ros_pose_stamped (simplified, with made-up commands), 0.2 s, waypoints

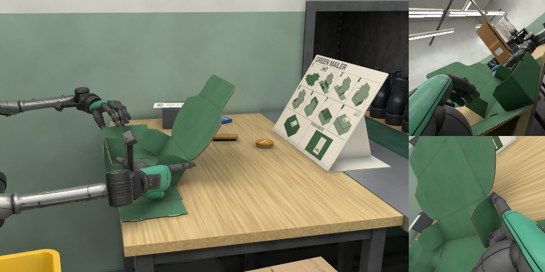R 491 -124 798, 0 98 -20, 99 -3 -16, 96, tips 34 -27 116, 34 152 84, 6 40 64, -10 38 59, -22 38 55. L 467 191 816, 26 -67 -70, -26 65 -72, 68, tips 15 -5 124, 21 -88 125, 4 -88 125, -12 -89 122, -27 -88 109. Base. Camera 231 -1189 1211, 34 89 -29, 93 -36 0
right_pose: {position: {x: 0.4910, y: -0.1244, z: 0.7984}, orientation: {x: -0.589, y: -0.501, z: -0.411, w: 0.483}}
right_gripper: {position: 0.0960}
right_thumb: {thumb_x: 0.0343, thumb_y: -0.0266, thumb_z: 0.1156}
right_index: {index_x: 0.0336, index_y: 0.1516, index_z: 0.0843}
right_middle: {middle_x: 0.0056, middle_y: 0.0405, middle_z: 0.0635}
right_ring: {ring_x: -0.0100, ring_y: 0.0378, ring_z: 0.0590}
right_little: {little_x: -0.0219, little_y: 0.0376, little_z: 0.0546}
left_pose: {position: {x: 0.4674, y: 0.1913, z: 0.8157}, orientation: {x: -0.171, y: 0.906, z: -0.381, w: 0.071}}
left_gripper: {position: 0.0679}
left_thumb: {thumb_x: 0.0151, thumb_y: -0.0052, thumb_z: 0.1242}
left_index: {index_x: 0.0212, index_y: -0.0883, index_z: 0.1255}
left_middle: {middle_x: 0.0041, middle_y: -0.0879, middle_z: 0.1251}
left_ring: {ring_x: -0.0121, ring_y: -0.0891, ring_z: 0.1215}
left_little: {little_x: -0.0273, little_y: -0.0882, little_z: 0.1095}
base: {forward: 0.0000, left: 0.0000, turn_left: 0.000}

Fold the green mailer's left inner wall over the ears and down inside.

right_pose: {position: {x: 0.4885, y: -0.1239, z: 0.7918}, orientation: {x: -0.584, y: -0.506, z: -0.418, w: 0.477}}
right_thumb: {thumb_x: 0.0168, thumb_y: -0.0281, thumb_z: 0.1155}
right_index: {index_x: 0.0334, index_y: 0.1518, index_z: 0.0849}
right_middle: {middle_x: 0.0055, middle_y: 0.0404, middle_z: 0.0640}
right_ring: {ring_x: -0.0099, ring_y: 0.0370, ring_z: 0.0595}
right_little: {little_x: -0.0216, little_y: 0.0378, little_z: 0.0547}
left_pose: {position: {x: 0.4694, y: 0.1691, z: 0.8488}, orientation: {x: -0.166, y: 0.905, z: -0.385, w: 0.071}}
left_gripper: {position: 0.0678}
left_thumb: {thumb_x: 0.0145, thumb_y: -0.0055, thumb_z: 0.1243}
left_index: {index_x: 0.0212, index_y: -0.0884, index_z: 0.1255}
left_middle: {middle_x: 0.0041, middle_y: -0.0872, middle_z: 0.1251}
left_ring: {ring_x: -0.0121, ring_y: -0.0893, ring_z: 0.1215}
left_little: {little_x: -0.0278, little_y: -0.0901, little_z: 0.1088}
base: {forward: 0.0001, left: 0.0000, turn_left: 0.000}
